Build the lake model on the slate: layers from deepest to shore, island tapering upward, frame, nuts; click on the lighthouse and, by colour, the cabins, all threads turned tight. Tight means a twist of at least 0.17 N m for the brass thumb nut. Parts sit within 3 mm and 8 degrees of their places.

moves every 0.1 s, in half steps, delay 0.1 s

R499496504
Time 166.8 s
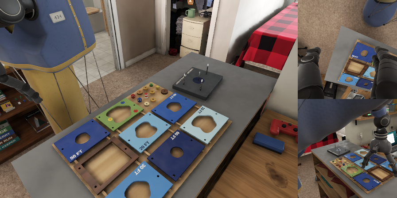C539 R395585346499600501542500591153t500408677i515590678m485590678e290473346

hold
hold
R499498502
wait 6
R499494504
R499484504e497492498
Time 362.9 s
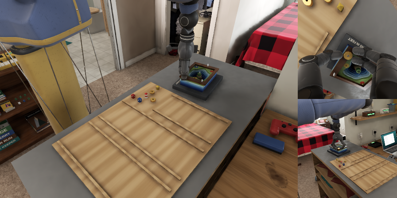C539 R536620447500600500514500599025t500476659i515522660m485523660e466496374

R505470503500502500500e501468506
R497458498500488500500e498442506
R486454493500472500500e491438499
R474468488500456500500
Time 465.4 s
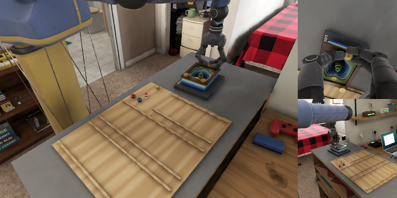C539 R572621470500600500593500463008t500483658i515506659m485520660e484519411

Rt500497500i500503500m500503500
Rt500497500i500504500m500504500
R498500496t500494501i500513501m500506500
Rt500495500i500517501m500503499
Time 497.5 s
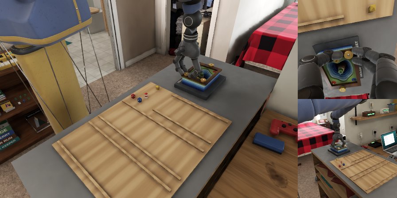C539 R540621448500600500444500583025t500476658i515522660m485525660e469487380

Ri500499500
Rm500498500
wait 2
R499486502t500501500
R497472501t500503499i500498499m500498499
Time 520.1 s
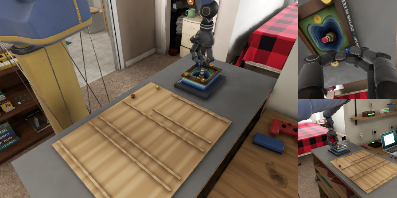C539 R562619473500600500457500590002t500485659i515515661m485504657e484487411

R498504503
R498504503
hold
R499500502
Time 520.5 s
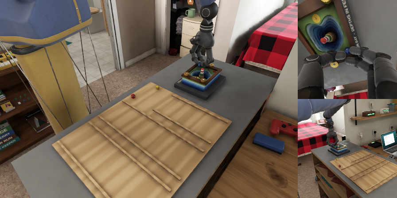C539 R562621473500600500457500590002t500485659i515514661m485504657e484488412

hold
hold
Rt500505498i500492497
Rt500502499i500497499
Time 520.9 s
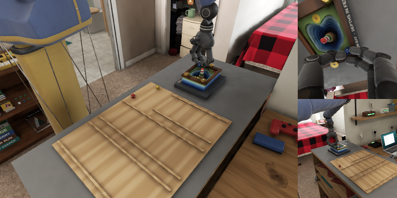C539 R562621473500600500457500590002t500485659i515514660m485504657e484488412

Rt500499500i500501500m500501500
Rt500498500i500502500m500502500
Rt500496500i500504500m500504500
Rt500495500i500505500m500505500
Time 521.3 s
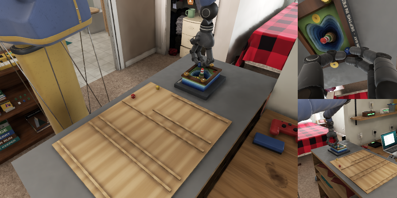C539 R562621473500600500457500590005t500484659i515516661m485506657e484488412

Rt500494500i500506500m500512502
Rt500497499i500502499m500511502
Rm500509502
hold
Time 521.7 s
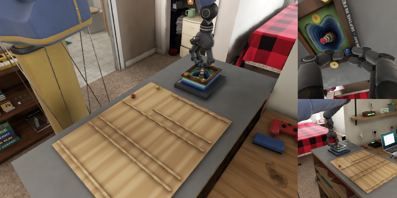C539 R562621473500600500457500590018t500478659i515521660m485515659e484488412

Rm500502501
hold
R498496503
R498488503
R499478502
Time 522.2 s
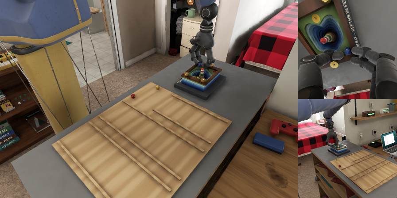C539 R562621473500600500457500590020t500478658i515520660m485520660e484488412

R499474502
R499474502
hold
R499494502
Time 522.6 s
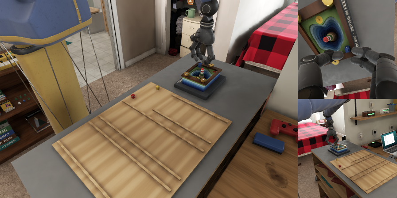C539 R562616473500600500457500590020t500478658i515520660m485520660e484485411

hold
hold
R488498514
R479498525
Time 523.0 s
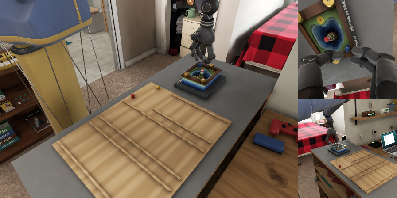C539 R561616474500600500458500591020t500478658i515520660m485520660e484485411

R479504525
R485508519
R493510510
R498508503
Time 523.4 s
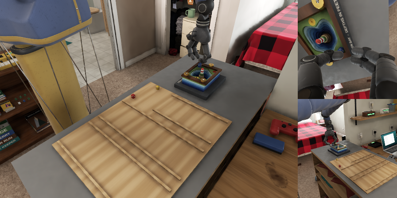C539 R558617477500600500457500591020t500478658i515520660m485520660e484486411

R500506500
R500508500t500500501
R499510502
R499512502t500498503e502510504
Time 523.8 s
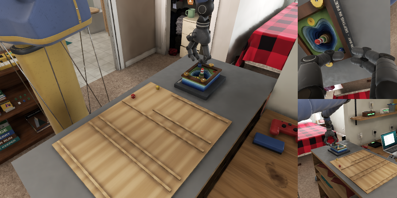C539 R558618477500600500457500591018t500480656i515520660m485520660e484487411

R499514502e502510504
R499516502t500497505e502514501
Rt500496505e502516501
Rt500494507
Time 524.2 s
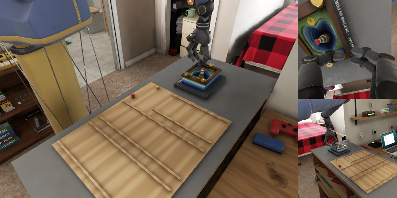C539 R559619477500600499458501591016t500482655i515520660m485520660e484487412

hold
Rt500493508
Rt500492509
R497518501t500491509
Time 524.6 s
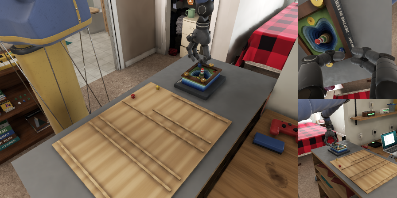C539 R559619477500600499457501591016t500482656i515520660m485520660e484486412

R497520501t500490509
R497524501
R497526501t500489510
R494528501t500488510
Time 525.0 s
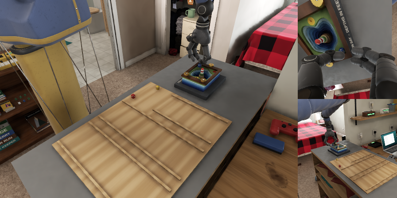C539 R559619477501600499458501591016t500482656i515520660m485520660e484487412

R494530501t500487511
hold
Rt500486512
hold
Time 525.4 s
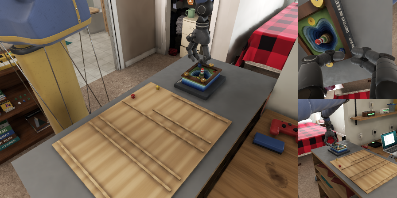C539 R559619477501600498458502591016t500481656i515520660m485520660e484487412

Rt500485512
Rt500484513
R497528501
R497516501t500484513
R496500499t500483512
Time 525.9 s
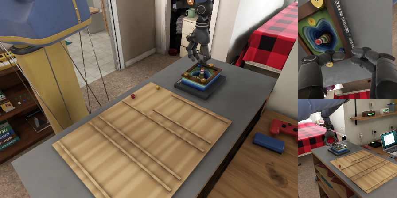C539 R558618477501600498458502591018t500480657i515520660m485520660e484486413

R490478493503504502500t500484511
R481460485504510501500t500486508
R455464473504524501500t500497501e478484442
R426476459502540501500t500510492e469494423
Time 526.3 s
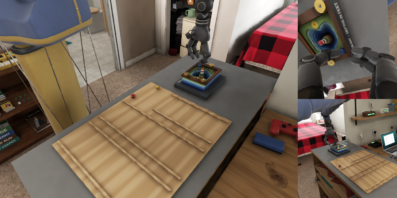C539 R557614475501600499461501592032t500465669i515520660m485520660e482484408

R405490447502552501500t500513491e460508404
R395496441502558501500t500509493e451514396
R392500439501560503500t500504497e447522398
R390500438501562503500e442522399
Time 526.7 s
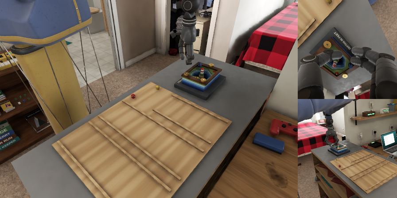C539 R538611464501600500497500600021t500477660i515520660m485520660e473483387

R392502439501562503500e438520405
R390500438501564503500e433518408
R390500438501562503500e430516413
R391500436501562503500e424516415
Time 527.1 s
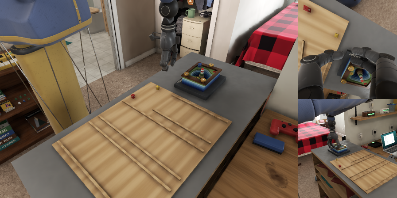C539 R514611450501600500543499590020t500478659i515520660m485520660e459486366

R393498437501562503500e428486431
R392502439499562504500e426474435
R402514445501556503500e426500437
R411534449499552502500e431530441
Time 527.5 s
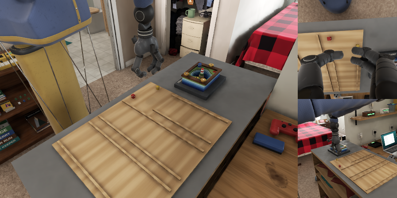C539 R490611436501600500580499560020t500478659i515520660m485520660e442484349

R434556462499538502500e454548460
R461570479501522503500e475558476
R483560493e490544489
R493540500
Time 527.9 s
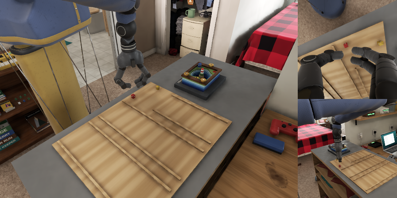C539 R475623427500600500594500535020t500478659i515520660m485520660e432492340

R498516503498500499500
R498504503
R499498502
hold
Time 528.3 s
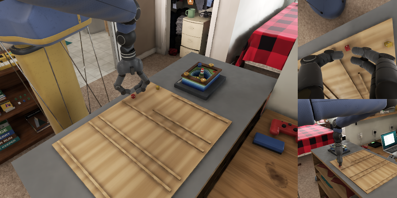C539 R474628427500600500594500533020t500478659i515520660m485520660e432496340

R499500502
R501508503500502500500
R501516503500504500500
R499522502
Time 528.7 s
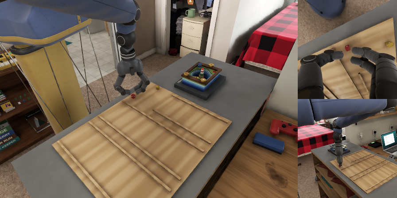C539 R474629427500600500594500533020t500478659i515520660m485520660e432497340

R499524502
R499520502
R499512502t500504500i500496500m500496500
R498504503i500495500m500495500
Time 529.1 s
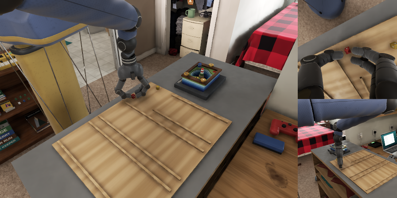C539 R475635426500600500595500532020t500478659i515520660m485520660e432501340

Rt500504499m500495500
Rt500504500i500495500m500495500
R501498503i500495500m500495500
Rt500504500i500495500m500495500
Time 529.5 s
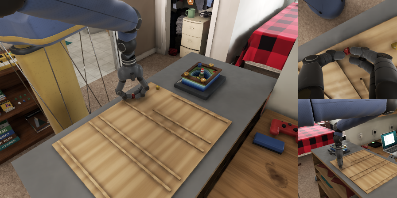C539 R474635427500600500595500532010t500483659i515515660m485514660e432502340

Rt500498500i500501500m500495500
Rt500501499i500499499m500500499
Rt500503498i500497498m500499499
Rt500506497i500494498m500498498
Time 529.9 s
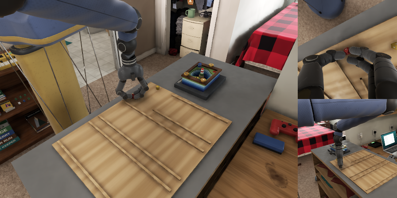C539 R475635427500600500595500532006t500483659i515514660m485509660e432502340

Rt500507496i500493497m500496498
hold
hold
Ri500492497
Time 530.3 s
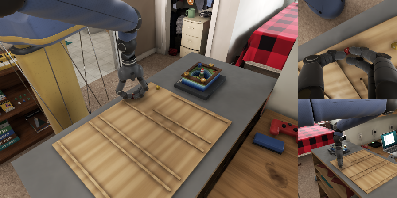C539 R475635427500600500595500532004t500484659i515514660m485506658e432502340

Rt500507497m500499500
hold
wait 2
R499498502
R499486502
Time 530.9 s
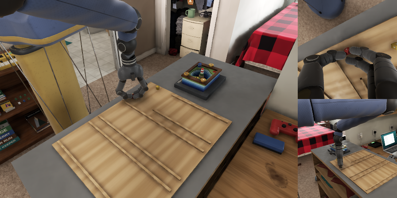C539 R475635427500600500595500532003t500485659i515515661m485505658e432502340

R499470504
R502442504t500507496i500490495m500499500e496460499
R508418505e492442497
R530408513e503436507
